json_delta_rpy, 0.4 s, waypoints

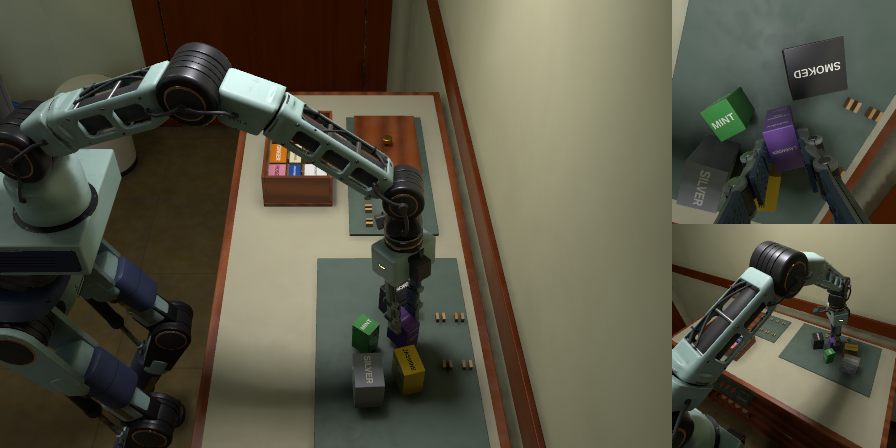R 667 -163 97, 7 -10 -99, 79 61 -1, 31. Base. Camera 528 -906 1077, 1 71 -71, 100 -1 1

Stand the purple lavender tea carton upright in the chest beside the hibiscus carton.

{"arm": {"position": {"x": -8.8, "y": 30.9, "z": 73.1}, "rotation": {"roll": 0.0, "pitch": -0.3, "yaw": 2.3}, "grip": 0.14}, "base": {"forward": -0.2, "left": 0.1, "turn_left": 0.0}}
